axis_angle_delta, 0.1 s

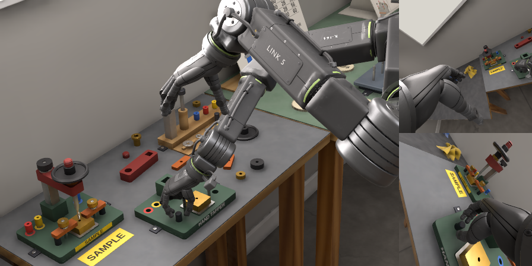R 583 63 44, 2 -2 -100, 99 14 1, 24, tips 12 21 104, 20 58 105, 5 58 105, -8 34 56, -19 33 47. L 440 311 472, 0 0 -100, -100 0 0, 81, tips 13 10 103, 18 -89 104, 3 -90 105, -11 -90 102, -24 -88 86. Base. Camera 135 1287 1010, 26 -83 -50, -96 -26 -7

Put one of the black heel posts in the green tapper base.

right position: -0.1 -1.6 4.3; rotation: 0.95 -0.30 -0.09 0.3; gripper: 2.4; thumb: 0.0 0.0 0.0; index: 0.0 0.0 0.0; middle: 0.0 0.0 0.0; ring: 0.0 0.1 0.4; little: 0.1 -0.1 0.2
left position: 0.1 0.0 0.0
base: 0.0 0.0 0.0
